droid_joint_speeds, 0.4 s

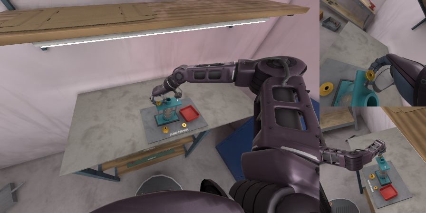R joints 100 40 -114 100 111 -38 -27, 493 -51 1091, 0 -1 -100, 25 97 -1, 28, tips 14 19 104, 21 58 105, 6 60 105, -8 35 47, -18 35 43. Torso joints 808. Base. Head -7 52. Camera 126 -13 1523, 62 -7 -78, -12 -99 0

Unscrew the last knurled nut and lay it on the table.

[0.25, -0.04, -0.31, 0.50, -1.82, 0.04, 2.86, 0.62, -0.003, 0.000, 0.000, -0.002, 0.004, 0.000, 0.000, 0.000, 0.000, 0.000, -0.001, 0.008, -0.001, -0.003, 0.005, -0.001, 0.000, 0.000, 0.000, 0.00, 0.00]
